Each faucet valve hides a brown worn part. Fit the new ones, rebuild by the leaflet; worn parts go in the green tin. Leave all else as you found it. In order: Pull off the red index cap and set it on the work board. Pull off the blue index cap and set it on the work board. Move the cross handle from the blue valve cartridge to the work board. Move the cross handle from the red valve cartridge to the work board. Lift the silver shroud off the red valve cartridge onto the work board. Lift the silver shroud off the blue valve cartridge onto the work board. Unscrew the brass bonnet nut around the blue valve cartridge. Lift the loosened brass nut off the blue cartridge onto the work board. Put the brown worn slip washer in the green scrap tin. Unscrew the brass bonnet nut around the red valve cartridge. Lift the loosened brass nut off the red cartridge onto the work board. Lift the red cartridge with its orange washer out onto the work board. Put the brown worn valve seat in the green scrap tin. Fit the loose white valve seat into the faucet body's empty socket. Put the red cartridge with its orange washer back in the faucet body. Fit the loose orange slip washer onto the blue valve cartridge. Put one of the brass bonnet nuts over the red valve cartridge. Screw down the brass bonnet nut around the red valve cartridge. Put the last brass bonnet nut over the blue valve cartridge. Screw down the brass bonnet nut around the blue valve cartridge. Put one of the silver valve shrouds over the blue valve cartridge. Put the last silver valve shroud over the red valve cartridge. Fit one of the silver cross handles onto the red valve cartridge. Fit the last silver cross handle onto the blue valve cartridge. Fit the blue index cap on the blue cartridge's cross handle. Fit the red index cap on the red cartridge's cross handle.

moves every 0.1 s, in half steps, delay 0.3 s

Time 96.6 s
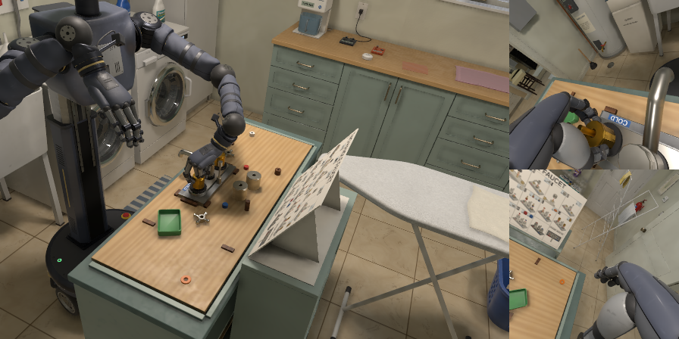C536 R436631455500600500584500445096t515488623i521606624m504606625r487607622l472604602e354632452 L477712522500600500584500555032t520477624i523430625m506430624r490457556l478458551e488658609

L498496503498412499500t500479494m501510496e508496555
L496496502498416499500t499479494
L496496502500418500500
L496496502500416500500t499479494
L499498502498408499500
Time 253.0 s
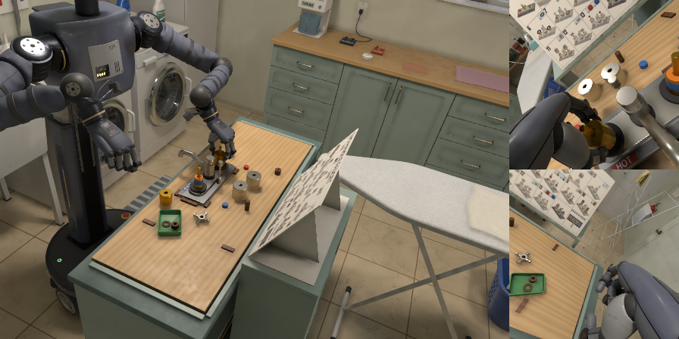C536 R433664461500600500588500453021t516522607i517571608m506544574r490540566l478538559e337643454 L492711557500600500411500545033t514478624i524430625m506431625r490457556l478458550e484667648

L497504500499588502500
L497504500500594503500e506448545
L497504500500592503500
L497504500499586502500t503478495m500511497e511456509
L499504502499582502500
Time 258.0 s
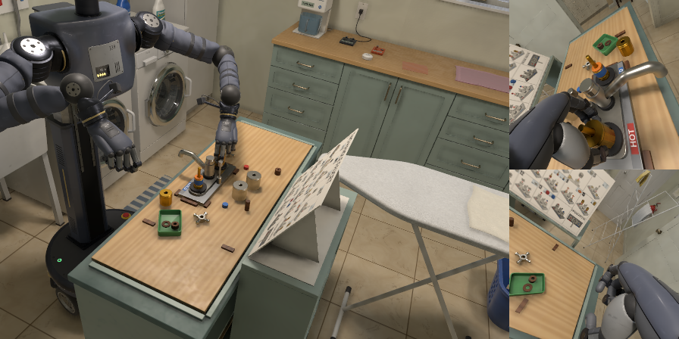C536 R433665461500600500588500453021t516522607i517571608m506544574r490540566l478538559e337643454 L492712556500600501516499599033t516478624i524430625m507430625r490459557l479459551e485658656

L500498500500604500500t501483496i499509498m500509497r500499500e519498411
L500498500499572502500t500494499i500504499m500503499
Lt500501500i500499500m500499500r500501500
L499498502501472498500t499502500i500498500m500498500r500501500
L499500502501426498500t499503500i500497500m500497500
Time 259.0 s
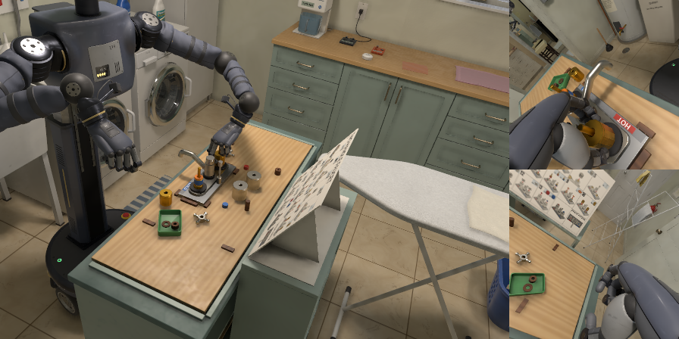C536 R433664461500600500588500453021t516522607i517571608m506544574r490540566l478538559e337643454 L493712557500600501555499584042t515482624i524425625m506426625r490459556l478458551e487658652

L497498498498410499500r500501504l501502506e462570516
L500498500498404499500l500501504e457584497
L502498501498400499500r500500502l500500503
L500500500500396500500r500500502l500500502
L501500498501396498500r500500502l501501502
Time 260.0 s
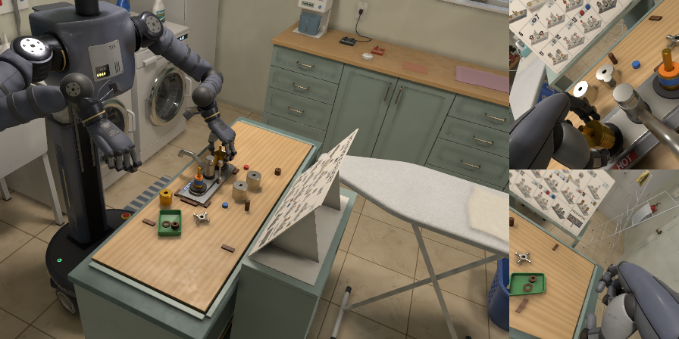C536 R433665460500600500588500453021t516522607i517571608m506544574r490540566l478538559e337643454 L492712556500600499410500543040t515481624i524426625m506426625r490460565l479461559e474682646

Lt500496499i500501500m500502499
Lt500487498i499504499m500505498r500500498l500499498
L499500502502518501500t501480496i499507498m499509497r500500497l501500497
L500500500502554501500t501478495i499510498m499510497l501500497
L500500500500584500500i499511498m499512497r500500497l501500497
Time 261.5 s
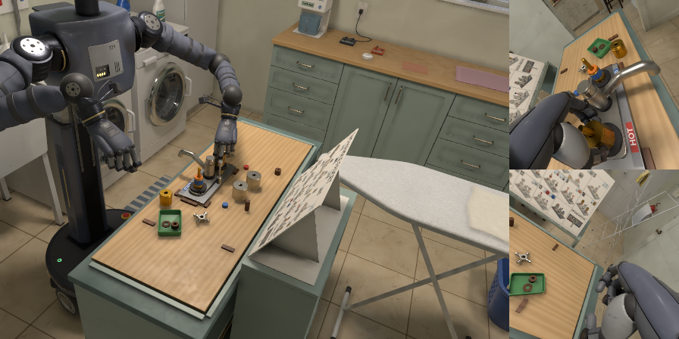C536 R433664461500600500588500453021t516522607i517571608m506544574r490540566l478538559e337643454 L492712557500600501517499599033t516478624i523430625m505430625r490459558l479460553e481666656

L501500498500552500500t500498500i500501500m500501500r501500500l500501500
L501500498500504500500t500501500i500499500m500499500r501501501l500501501
L500500500500446500500t500502500i500498500m500498500
L500500503500408500500t499503500i500496500m500496500e484494576
L500500503500398500500t500504500i500495500m500495500r500500501l501500501
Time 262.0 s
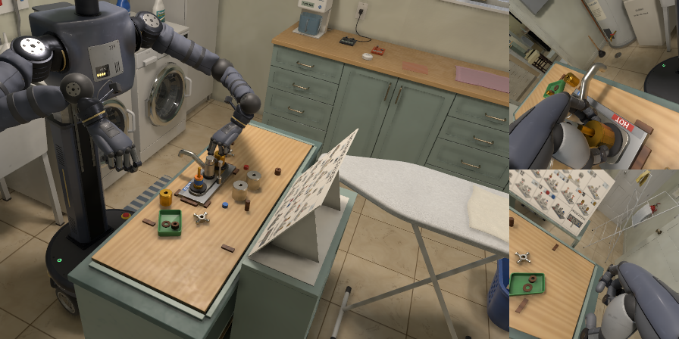C536 R433665460500600500588500453021t516522607i517571608m506544574r490540566l478538559e337643454 L492712557500600500578500563034t516479624i523429625m505429626r490458557l478459552e486666642

L497498500500400500500t499503500i500496500r499501502l500500502e476508557
L497498498498402499500m501498500r499499504l501502503e460546535
L498500496498400499500t499500500r499500504l500501505e447578510
L498500499500394500500r500501504e449582488
L502500501501390498500r500501503
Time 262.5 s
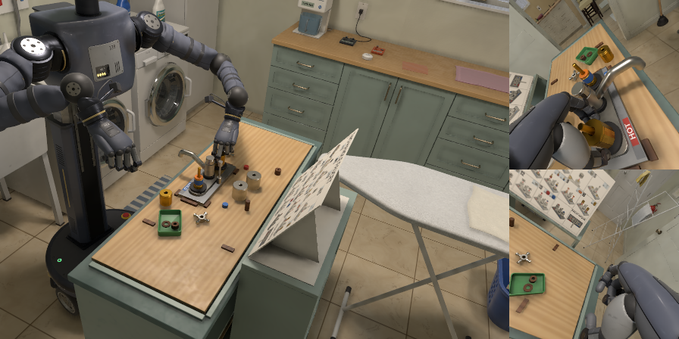C536 R433664461500600500588500453021t516522607i517571608m506544574r490540566l478538559e337643454 L492712557500600501509499600045t516483624i524423626m505424626r490460559l478460554e479669658

L502500501501388498500r500500502l501500502
L501500498501390498500t500497500i500503500m500503500r500499502
L498500499501416498500t500495500i500505500m500506500
L498500499501454498500t500495500i500505500
L499500502503482500500t500499500i500505500m500506500
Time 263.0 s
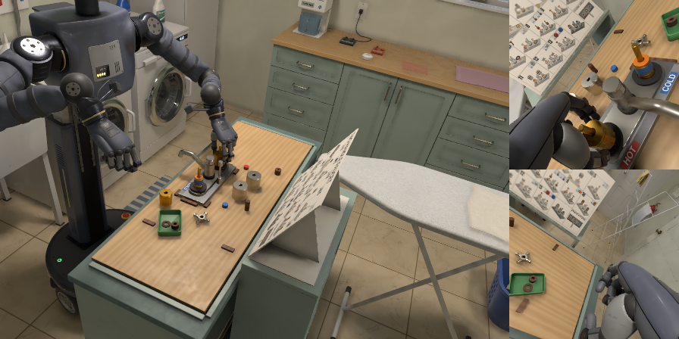C536 R433664461500600500588500453021t516522607i517571608m506544574r490540566l478538559e337643454 L492712557499600500422499563045t515483625i524423625m506423626r490460565l479461559e469687648

L499500502503494500500t500501500i500505500m500501500
Lt500493499i500503500m500504499
Lt501485497i499506498m500508497r500500497l500500498
L499500502500504500500t502477494i499509497m499511495
L500500500500532500500i499510498m499511496r500500497l501500497
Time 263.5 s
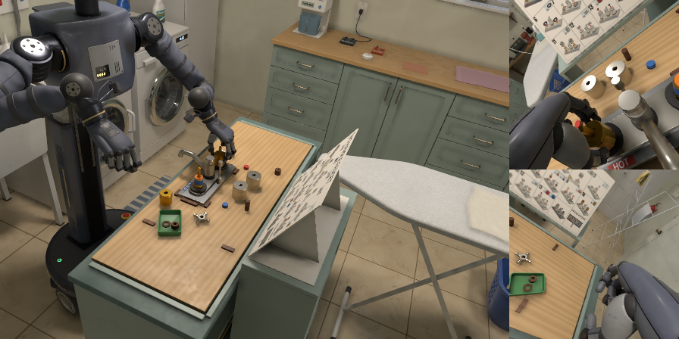C536 R433664461500600500588500453021t516522607i517571608m506544574r490540566l478538559e337643454 L492712556500600500407500536037t515481625i524429626m506429626r490460566l479461560e467691642

L500500500500568500500t501480495i499510498m499511496r500500497l501499497
L502500501500590500500t500483496i499509498m500510497
L502500501499596502500t500482496r500500497l500500498
L500500500499596502500t500480495i499510498m500511497r500500497l500500498
L500500500499596502500t500479495l500500498
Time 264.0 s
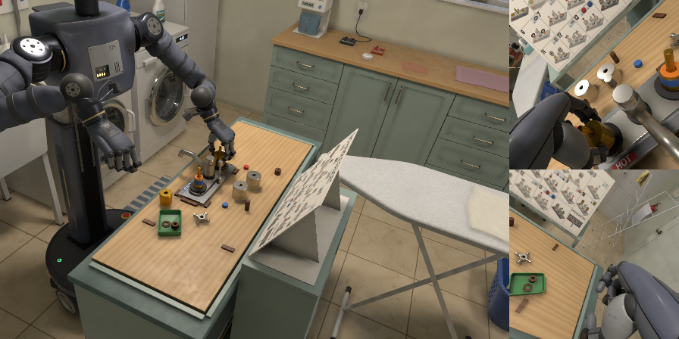C536 R433665461500600500588500453021t516522607i517571608m506544574r490540566l478538559e337643454 L492712556500600501418500557033t516478624i524430625m506430625r490460562l479461556e469688648

L502500501499596502500r500499498l500499498
L502500501499594502500m500512496r500499498l500499498
L502500501499594502500
L500500500499596502500
L500500500500598500500i498511497r499499499l500499499
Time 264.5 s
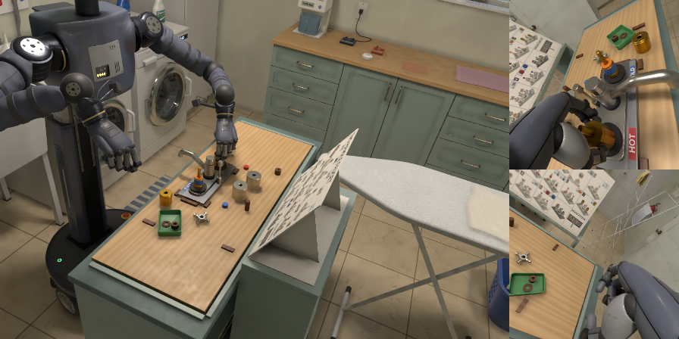C536 R433664461500600500588500453021t516522607i517571608m506544574r490540566l478538559e337643454 L492712556500600501499499600033t515478624i524430625m506430625r490459558l479460553e477674656

L500500500500594500500t500482496i499509498m500510497
L500498500499568502500t500492499i500504499m500504499r500499500
Lt500501500i500499500m500499500r501501501l500501501
L500500500500474500500t500502500i500498500m500498500
L500500500501424498500t499502500i500497500m500497500
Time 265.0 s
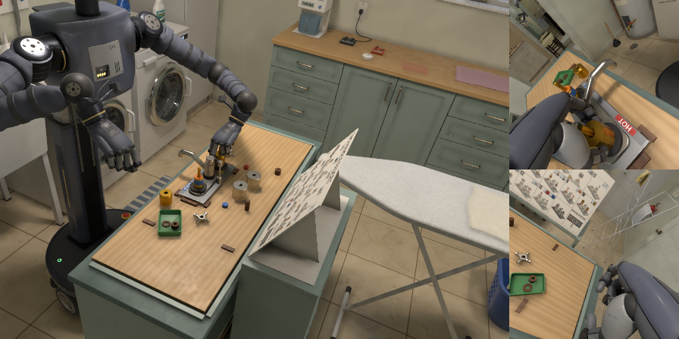C536 R433665461500600500588500453021t516522607i517571608m506544574r490540566l478538559e337643454 L492712557500600500574500567034t515478624i524430625m506430626r490458556l478459551e483671641

L500500503503398500500t500503500i500496500m500496500
L499498502500392500500t500503500i500495500m500495500r500501502l501500502e470512568
L498500499498394499500t500502500r499499504l500500503e454544543
L498500499498394499500i500498500r499500505l500501503e445562518
L498500499500390500500r500501504l501502503
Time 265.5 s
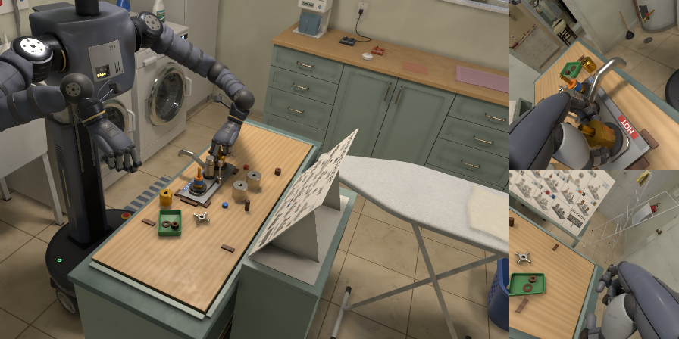C536 R433664461500600500588500453021t516522607i517571608m506544574r490540566l478538559e337643454 L492712557500600501543499590040t515481625i524426625m506426626r491459557l478460552e480672650

L500500500501388498500r500502503l501502503
L500500500500388497500m500501500r500500502
L501500498500388497500t500499500i500501500r500499503l500499503
L498500499501410498500t500495500i500505500m500506500e481540430
L498500499501446498500
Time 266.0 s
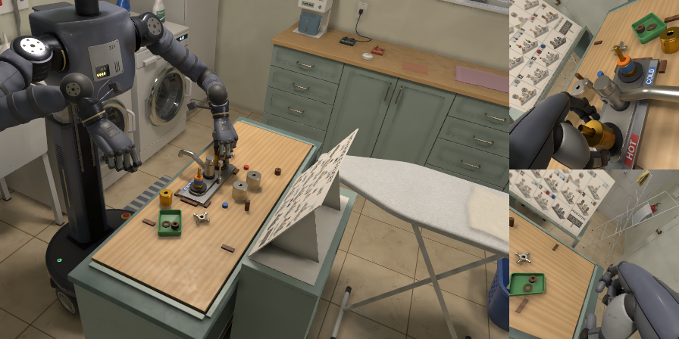C536 R433664461500600500588500453021t516522607i517571608m506544574r490540566l478538559e337643454 L492712557499600500440499580046t515484625i524423625m506423626r490461563l479462557e467688651

L500500500503476500500t499495500i500505500m500506500
Lt499500500i500505500m500505500
Lt500498500i499501500m500502499
Lt501490498i499504499m500505498r500500498l500500499
Lt502481495i499507498m500508496r500500497l500500497
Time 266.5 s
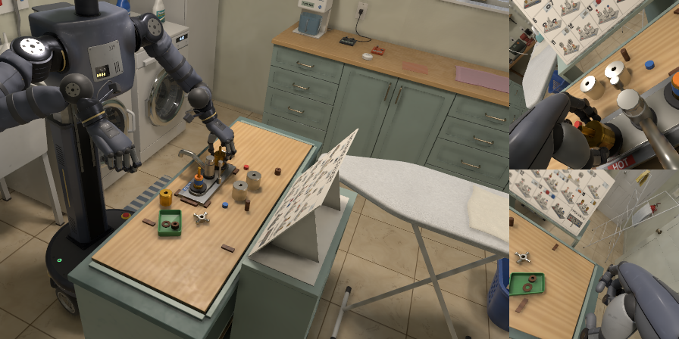C536 R433665460500600500588500453021t516522607i517571608m506544574r490540566l478538559e337643454 L492712556500600500407500536037t515480625i524428625m506428626r490460566l479461560e464693641

L499500502500524500500t502477494i499510497m500510496l501500497
L500500500500562500500i499509498r500500497
L500500500500588500500t501482496m500510497r500500497l501499498
L500498500499596502500t501480495i499510498m500511497l500500498
L500498500499596502500t501479495r500500497l500500498
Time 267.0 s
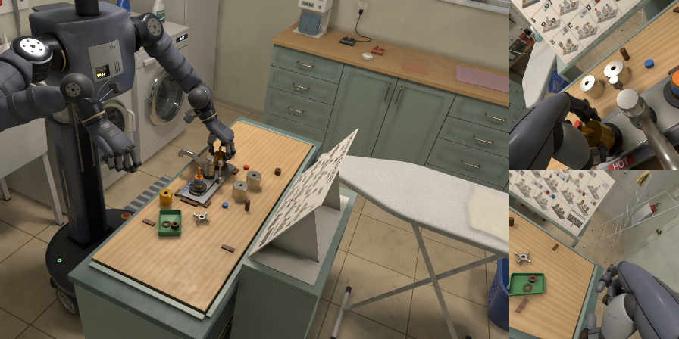C536 R433665460500600500588500453021t516522607i517571608m506544574r490540566l478538559e337643454 L492712556500600501412500547033t516478624i524430625m506429625r490460563l479461557e466691646

L500498500499596502500l500500498
L500498500497596500500r500500497l500499498
L500498500497596500500
L500498500499596502500r499499498l500499498
L500498500499596502500
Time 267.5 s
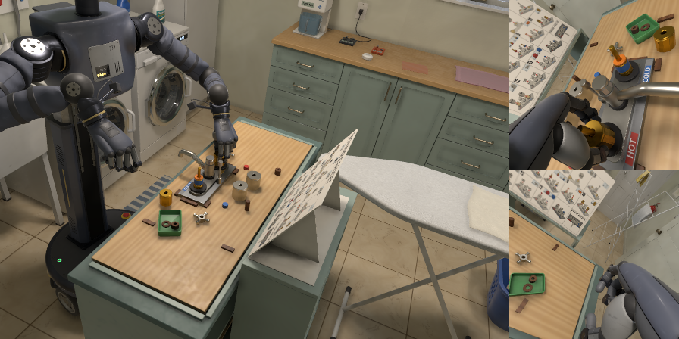C536 R433665461500600500588500453021t516522607i517571608m506544574r490540566l478538559e337643454 L492712556500600501478499598033t516478624i524430625m507430625r491460559l479460554e474678656

L500498500499596502500
L500498500499596502500t500480495r500499499l500499499
L500498500500574500500t500490498i499505499m500505498
L500498500500538500500t500501500i500499500m500500499r500500501l500500501
L500498500500484500500t500502500i500498500m500498500r500501501l500501501
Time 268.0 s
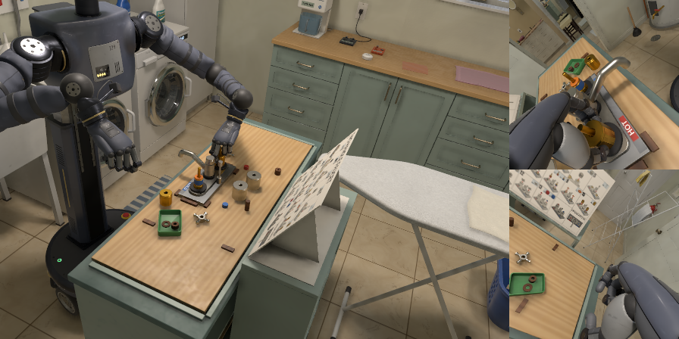C536 R433665461500600500588500453021t516522607i517571608m506544574r490540566l478538559e337643454 L492712557500600500554500584033t516478624i524430625m507429625r490459557l478459552e480674648

L500498500500430500500t500503500i500497500m500497500
L499500502500400500500t500503500i500496500m500496500
L499500502500392500500t499503500i500496500m500496500r500500502l501500502
L498500499500392500500r500502503l500500503e462528552
L498500499498394499500r500500506l500500503e455544529
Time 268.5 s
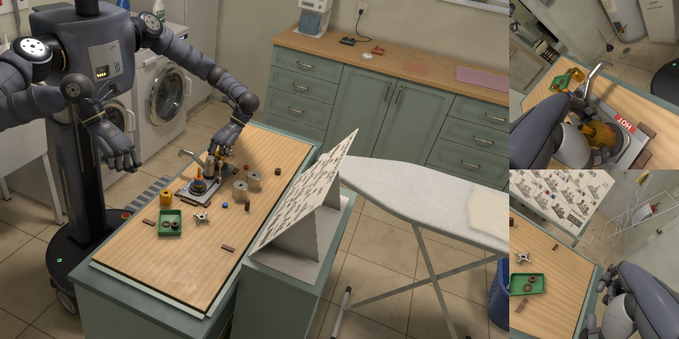C536 R433665460500600500588500453021t516522607i517571608m506544574r490540566l478538559e337643454 L492712556500600501555500584039t516481624i524427625m507427625r490459557l478459552e479674649

L498500499498392499500r500500504l500500503
L500498500500390497500r500500503
L500498500501388498500r500500502
L501498498501386498500r500500502l500500502
L500500497500402497500t499495500i500505500m500505500r500499502l501502503e478544427
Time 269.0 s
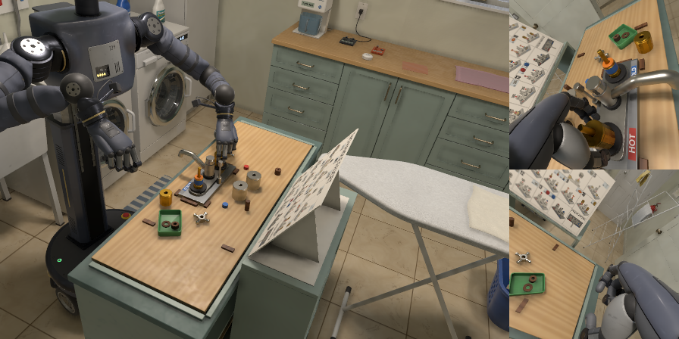C536 R433664461500600500588500453021t516522607i517571608m506544574r490540566l478538559e337643454 L492712557499600501461499592045t516483624i524423625m507423625r490460563l478459556e470684655

L498500499500438497500
L500498500501472498500t500495500i500505500m500505500r500500501
Lt500501500i500505500m500505500
Lt501497500i499501500m499502500
Lt501488498i499504499m499504498r500500498l500499498
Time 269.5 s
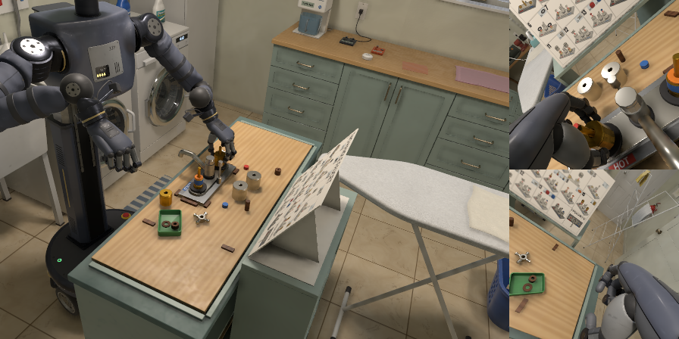C536 R433665460500600500588500453021t516522607i517571608m506544574r490540566l478538559e337643454 L492712556500600500407500538038t515480625i524428625m507427625r490460566l479461560e465693641

Lt501479495i499507498m499507497r500500497l501500497
Lt501477494i499509498m500509497r500500497l501500497
Lt502478494i499511498m500510497r500500497l501500497
L502500501r500500497
Lr500500497l500500498
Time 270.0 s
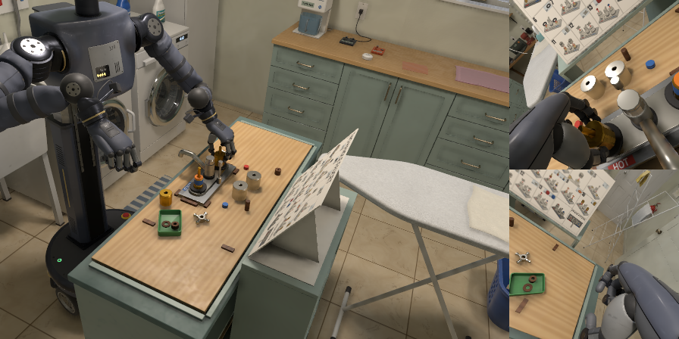C536 R433665461500600500588500453021t516522607i517571608m506544574r490540566l478538559e337643454 L492712556500600500407500536034t515478624i524429625m506429625r490460564l479461557e465693641

Lt501478494m500510497r500500497l500500498
hold
Lr500499497l500499498
L500500503500504500500
L500500503500534500500
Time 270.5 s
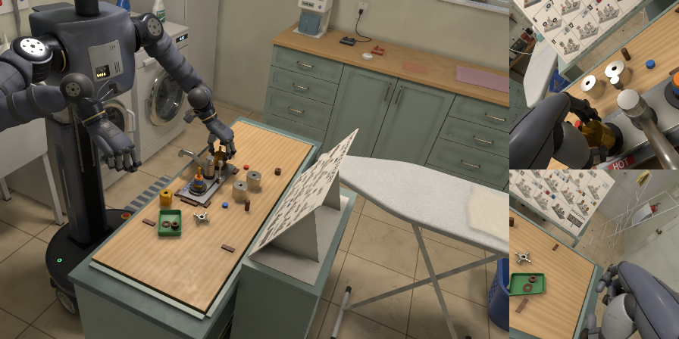C536 R433665461500600500588500453021t516522607i517571608m506544574r490540566l478538559e337643454 L492712556500600500407500536034t515478624i524430625m506429625r491460559l479461554e465693641

L500502500502570501500r499499499l500499499
L502500501502590501500
L500500503499596502500
L500500500499596502500t500479494r500498499l500499499
L500500500499596502500
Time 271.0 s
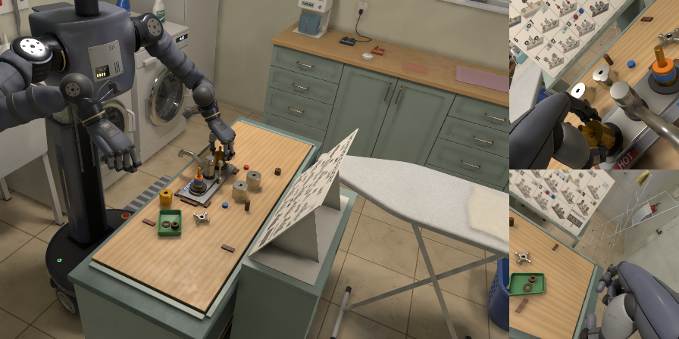C536 R433664461500600500588500453021t516522607i517571608m506544574r490540566l478538559e337643454 L492712557500600501430499571033t515478624i524429626m506429625r490459557l478459552e468687650

L500500500499596502500
L502500501499596502500
L502500501499596502500
L500500500499596502500
L500500500500598500500
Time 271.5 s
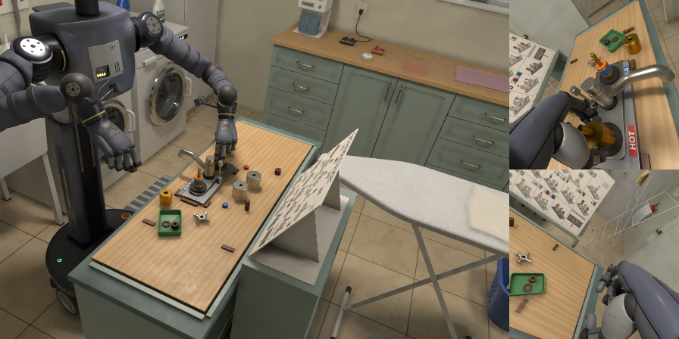C536 R433664461500600500588500453021t516522607i517571608m506544574r490540566l478538559e337643454 L492712557500600501509499600033t515478624i524429626m506429625r490457556l478458551e476676655

L500500500500594500500t500483496i499509498m500508498
L500500500502564501500t500493499i500503499m500503499
L500500500502524501500t500501500i500499500m500499500
L499500502500468500500t500502500i500498500m500498500
L499500502500418500500t500503500i500497500m500497500
